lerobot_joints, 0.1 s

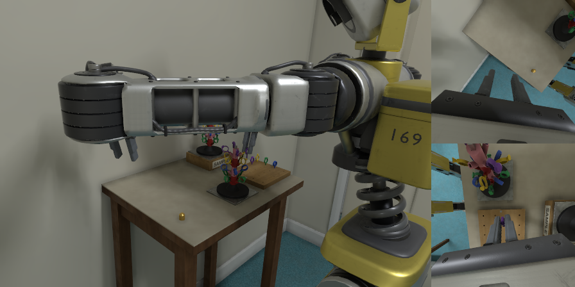R joints 96 42 -109 103 103 -63 -49, 428 -122 112, -6 27 -96, 97 25 1, 9. L joints 88 66 -88 95 -80 73 -33, 484 297 173, 16 -30 -94, -88 -47 0, 36. Torso joints 420. Base. Camera -187 648 454, 67 -67 -31, -70 -72 5
{"right_j1.pos": 95.8, "right_j2.pos": 42.1, "right_j3.pos": -109.2, "right_j4.pos": 102.7, "right_j5.pos": 103.2, "right_j6.pos": -62.6, "right_j7.pos": -49.3, "right_grip.pos": 8, "left_j1.pos": 87.8, "left_j2.pos": 65.6, "left_j3.pos": -88.0, "left_j4.pos": 95.4, "left_j5.pos": -80.1, "left_j6.pos": 73.3, "left_j7.pos": -33.5, "left_grip.pos": 33, "t1.pos": 420.3, "forward.pos": 0.0, "left.pos": 0.0, "turn_left.pos": 0.0}

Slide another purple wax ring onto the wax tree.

{"right_j1.pos": 99.6, "right_j2.pos": 37.1, "right_j3.pos": -109.4, "right_j4.pos": 104.8, "right_j5.pos": 101.8, "right_j6.pos": -70.4, "right_j7.pos": -63.0, "right_grip.pos": 7, "left_j1.pos": 87.7, "left_j2.pos": 65.6, "left_j3.pos": -88.0, "left_j4.pos": 95.4, "left_j5.pos": -80.1, "left_j6.pos": 73.2, "left_j7.pos": -33.5, "left_grip.pos": 33, "t1.pos": 420.9, "forward.pos": 0.0, "left.pos": 0.0, "turn_left.pos": 0.0}
